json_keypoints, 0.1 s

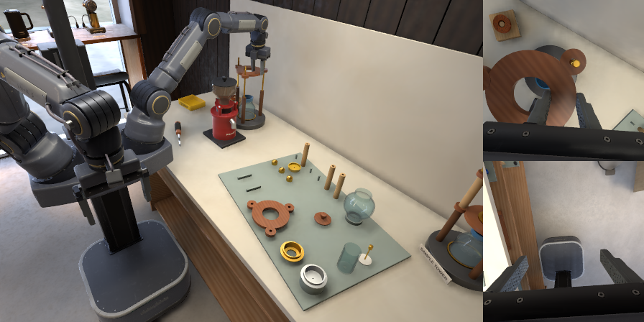R 511 -57 318, 0 0 -100, 0 -100 0, 110. L -47 790 291, -5 12 -99, 92 38 0, 37. Base. Camera 1010 -125 781, -63 50 -60, 60 80 4
{"right": {"points": [510.8, -57.0, 437.8, 510.5, 7.8, 317.7, 510.5, -122.2, 317.9]}, "left": {"points": [-41.4, 774.9, 409.8, -21.0, 800.6, 290.9, -73.9, 778.8, 290.9]}, "base": [0.0, 0.0, 0.000]}

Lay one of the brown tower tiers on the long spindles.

{"right": {"points": [510.7, -57.0, 438.0, 510.4, 7.7, 317.8, 510.4, -122.3, 318.1]}, "left": {"points": [-41.5, 774.2, 375.3, -38.5, 792.9, 256.4, -57.0, 785.3, 256.4]}, "base": [-0.1, 0.0, 0.000]}
